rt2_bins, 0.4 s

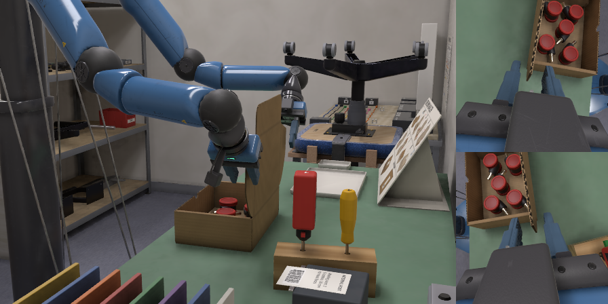R 601 -244 193, 0 71 -71, 100 -1 0, 35. L 604 141 192, 0 -71 -70, -100 0 0, 35. Base. Camera 892 -1296 486, -29 93 -22, 95 30 0

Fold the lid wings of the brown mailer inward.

0 128 132 124 128 128 128 160 128 124 124 128 128 127 161 128 128 128
